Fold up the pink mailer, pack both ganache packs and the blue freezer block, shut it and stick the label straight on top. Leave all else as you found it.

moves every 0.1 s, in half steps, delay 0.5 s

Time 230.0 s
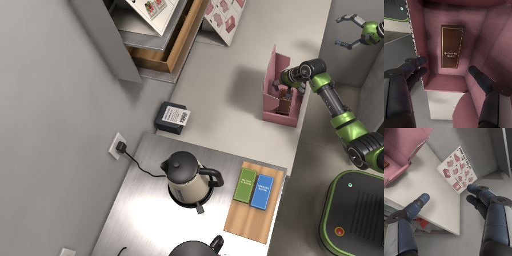C561 R604781498417530547502417556072t500455646i512544647m488544647e668800414 L553818457504599513405499531080t500549645i512453646m488452647e602777366

L458460372497490500500
L434482372497490500500
L420494373497490500500
L415498374499490498500
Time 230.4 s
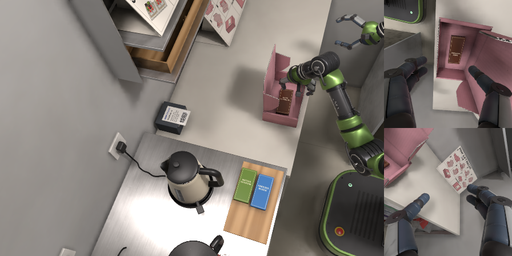C561 R604781498417530547502417556072t500455646i512544647m488544647e668800414 L558796441503599514403499525080t500549645i512453646m488452647e604782359

L416500375500490500500
L418500377498490501500
L418500377498490501500
L418500377498490501500
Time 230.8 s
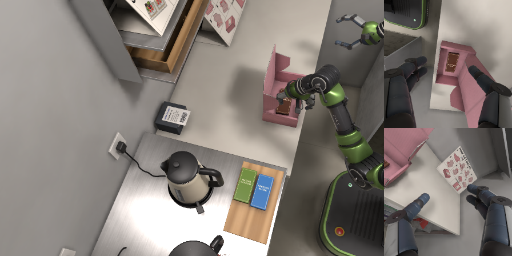C561 R604781498417530547502417556072t500455646i512544647m488544647e668800414 L547791419502599514402500519080t500549645i512453646m488452647e601787349

L415500376500490500500
L416500378500490500500
L416500378500490500500
L418500377498490501500
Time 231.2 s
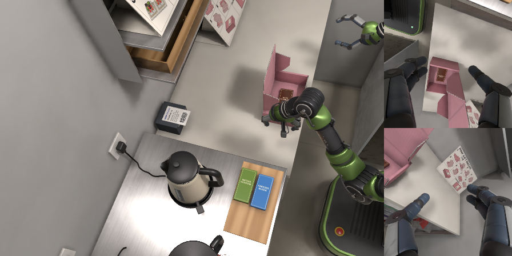C561 R604781498417530547502417556072t500455646i512544647m488544647e668800414 L532791397502599514401500513080t500549645i512453646m488452647e596790340

L418502377498490501500
L422506383498490501500
L441516412
L464524444
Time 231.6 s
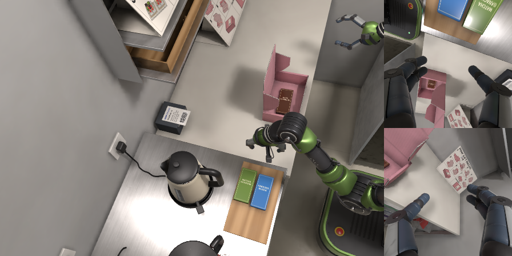C561 R604781498417530547502417556072t500455646i512544647m488544647e668800414 L519791378502599514400500508080t500549645i512453646m488452647e592790333

L484520475
hold
hold
hold
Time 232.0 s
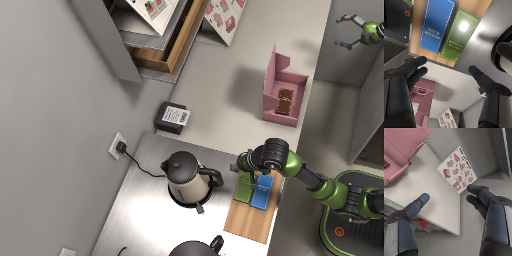C561 R604781498417530547502417556072t500455646i512544647m488544647e668800414 L503792356501599514400501502080t500549645i512453646m488452647e585789324

hold
hold
hold
hold
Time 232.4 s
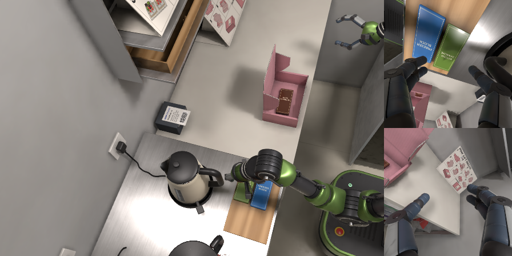C561 R604781498417530547502417556072t500455646i512544647m488544647e668800414 L500795353500599514400500501080t500549645i512453646m488452647e585789323

hold
L543510515
L582522531
L612530542
L617530541
L617534541
L608538540
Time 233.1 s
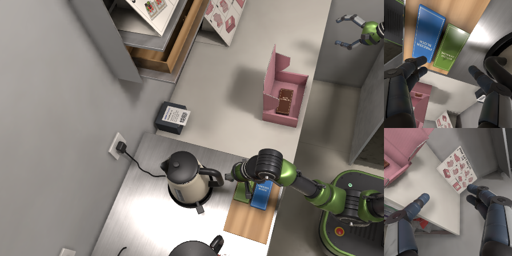C561 R604781498417530547502417556072t500455646i512544647m488544647e668800414 L502796353500599514400500501080t500549645i512453646m488452647e586790323

L584542530502500499500
L554544520
L529546509
L510544500
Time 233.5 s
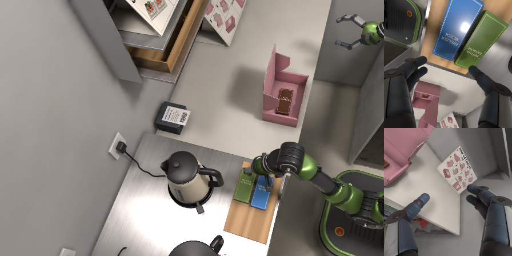C561 R604781498417530547502417556072t500455646i512544647m488544647e668800414 L522801361500599513400500501080t500549645i512453646m488452647e602796321

L499530488
L491514474
L488502459
L485500449
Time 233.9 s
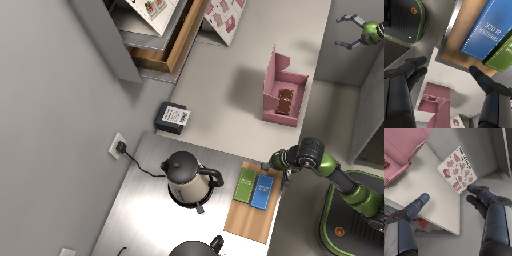C561 R604781498417530547502417556072t500455646i512544647m488544647e668800414 L533808365500599514400500501080t500549645i512453646m488452647e612798319

L483498443
L481498440
L481498440
L482500444
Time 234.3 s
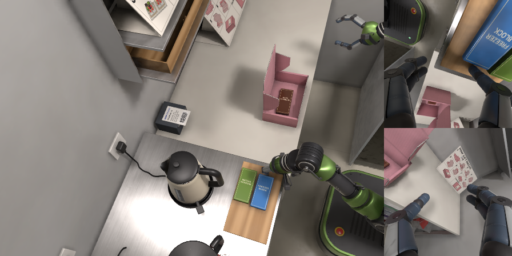C561 R604781498417530547502417556072t500455646i512544647m488544647e668800414 L533813363500599514400500501080t500549645i512453646m488452647e615799316

L489500461
L496496481
L502474499
L499450508
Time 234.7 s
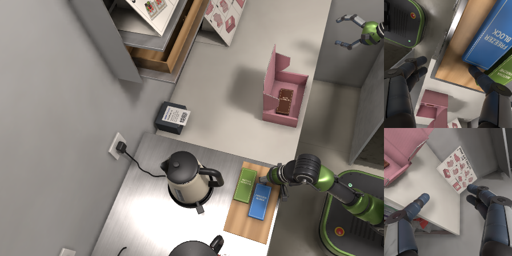C561 R604781498417530547502417556072t500455646i512544647m488544647e668800414 L529813353500599514400500501080t500549645i512453646m488452647e616799314

L479436515
L453438520
L423452524
L405468530
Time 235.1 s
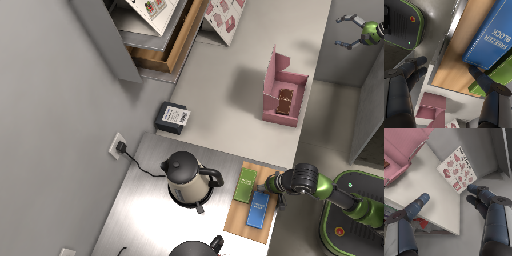C561 R604781498417530547502417556072t500455646i512544647m488544647e668800414 L527812347500599514400500501080t500549645i512453646m488452647e615799313

L396480531
L401484530
L431488521
L467492509
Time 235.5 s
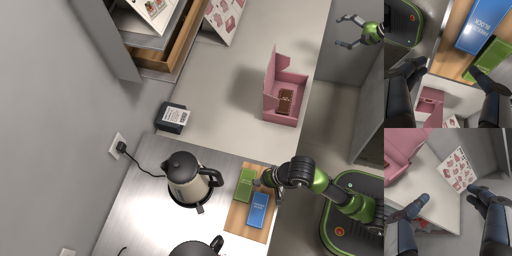C561 R604781498417530547502417556072t500455646i512544647m488544647e668800414 L522802350500599514400500501080t500549645i512453646m488452647e608798316

hold
hold
hold
L495528486
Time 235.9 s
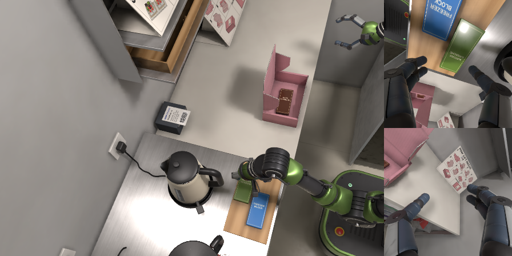C561 R604781498417530547502417556072t500455646i512544647m488544647e668800414 L503799356501599514400501501080t500549645i512453646m488452647e588791323

L490556475
L490568475
L495560484
L500548493500500503500
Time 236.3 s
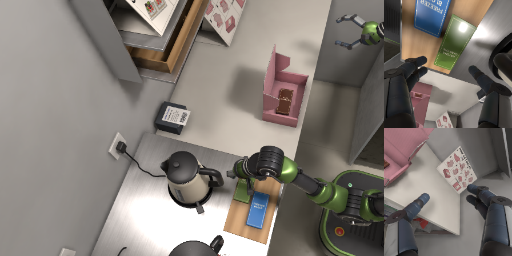C561 R604781498417530547502417556072t500455646i512544647m488544647e668800414 L502798356500599514400500501080t500549645i512453646m488452647e587790324

L503544498
L503528500
hold
Li500500501
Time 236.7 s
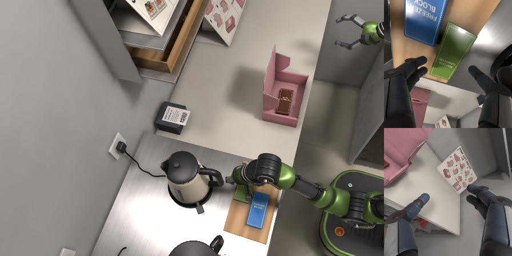C561 R604781498417530547502417556072t500455646i512544647m488544647e668800414 L500807353501599514400500501080t500549645i512453646m488452647e590792322

hold
hold
Lt500491500i500510501m500508500
Lt500488500i500514501m500511500
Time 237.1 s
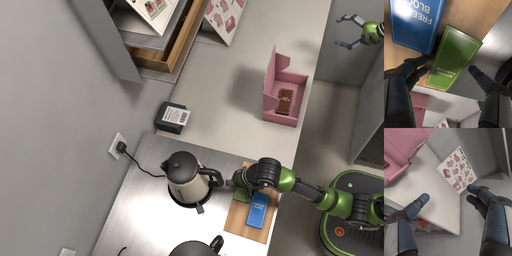C561 R604781498417530547502417556072t500455646i512544647m488544647e668800414 L500813353500599514400500501080t500549645i512452646m488452647e593793320

Lt500488500m500511500
Lt500488500m500512500
Lt500501500i500513501m500500499
hold
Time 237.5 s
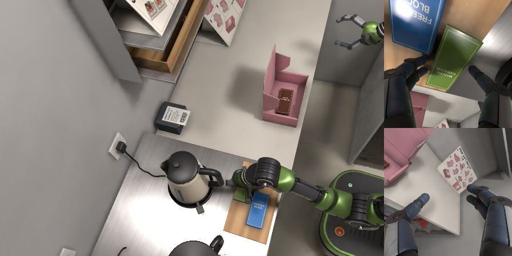C561 R604781498417530547502417556072t500455646i512544647m488544647e668800414 L500813353500599513400500501080t500549645i512452646m488452647e592793321

L499508498
Lm500499500
hold
hold
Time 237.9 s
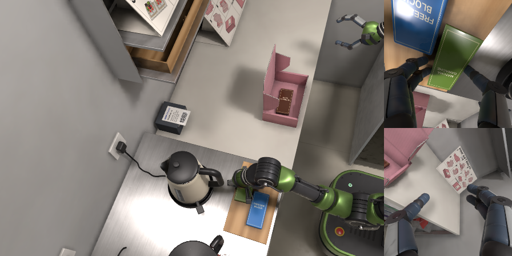C561 R604781498417530547502417556072t500455646i512544647m488544647e668800414 L500813353501599513400501501062t500537646i512455646m488461647e592793321

Lt500497500i500502500m500502500
Lt500491499i500507500m500507500
Lt500485498i500512500m500512499
Lt500485497i500515499m500513498
Lt500486497i500518499m500515498
Li500518499m500516498
Lt500487497i500511500m500519497
Lt500486497i500507500m500520497
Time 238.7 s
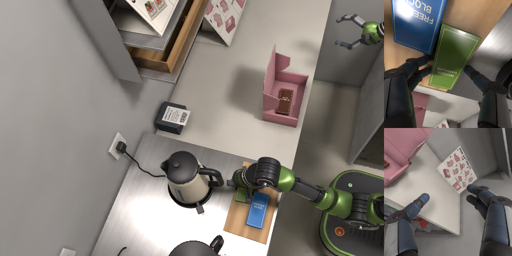C561 R604781498417530547502417556072t500455646i512544647m488544647e668800414 L500813353501599513400501501064t500538645i512455646m488460647e592793321

L503480500
L505430504
L522396523
L550396555
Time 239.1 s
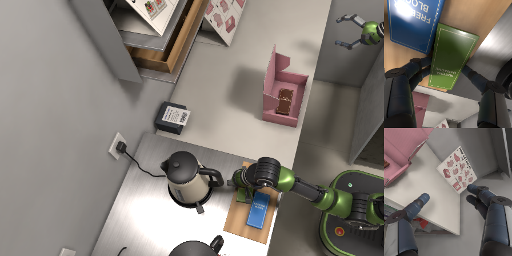C561 R604781498417530547502417556072t500455646i512544647m488544647e668800414 L500813353501599513400501501055t500533645i512463645m488460647e592793321

L578428584
L594456602500502500500
L600476610
L601484612
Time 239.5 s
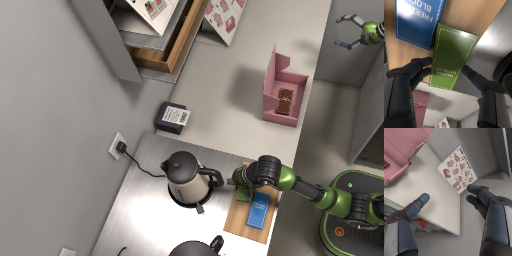C561 R604781498417530547502417556072t500455646i512544647m488544647e668800414 L501804354500599514400499501054t500533645i512464646m488461647e590792322

L600486610
L600486610
L600484610502502499500
L600484610
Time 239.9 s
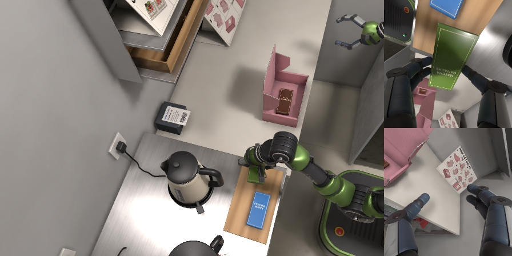C561 R604781498417530547502417556072t500455646i512544647m488544647e668800414 L516794371499599514400499502054t500533644i512464646m488461647e593792329

L599486611
L594488615
L584492622
L572500629
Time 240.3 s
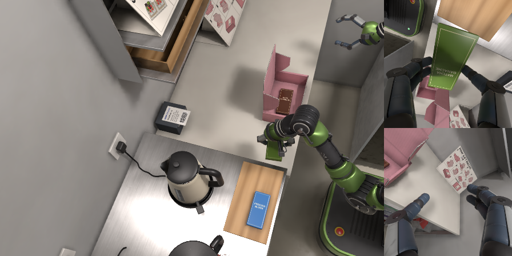C561 R604781498417530547502417556072t500455646i512544647m488544647e668800414 L532793388499599513400499502054t500533644i512464646m488461647e598792334

L555508636502502499500
L540516639
L522532635502502499500
L503554626
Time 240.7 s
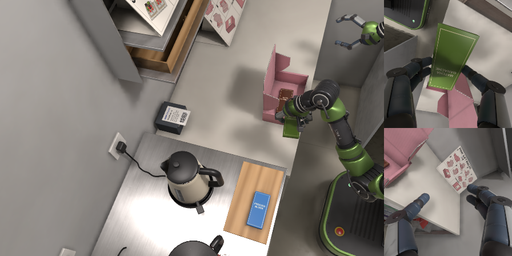C561 R604781498417530547502417556072t500455646i512544647m488544647e668800414 L551790412499599514400499503054t500533644i512464646m488461647e604789347

L484580611
L471602593
L468620568503502500500
L470634544
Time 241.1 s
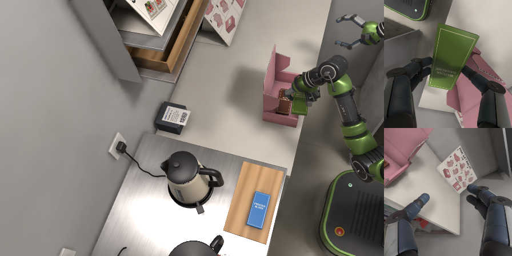C561 R604781498417530547502417556072t500455646i512544647m488544647e668800414 L558792434500599513400499503054t500533644i512464646m488461647e605784357

L477632522
L481618509
L488596501
L490578497
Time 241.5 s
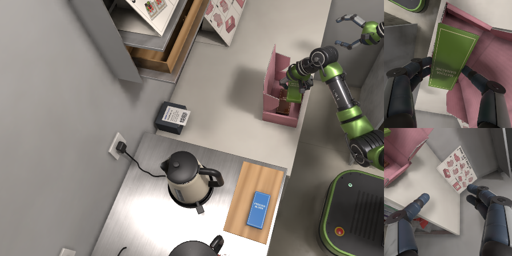C561 R604781498417530547502417556072t500455646i512544647m488544647e668800414 L555810455500599513400500504054t500533644i512464646m488461647e603775369

L492554496
L495528496
hold
hold
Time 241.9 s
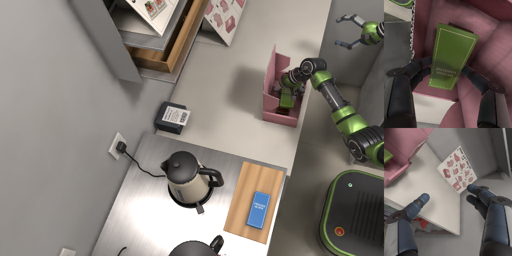C561 R604781498417530547502417556072t500455646i512544647m488544647e668800414 L552830459501599513400500505054t500533644i512464646m488461647e602773370

hold
Lt500493499i500503500m500510499
Lt500499500i500501500m500500501
Lt500502500i500498500m500499500
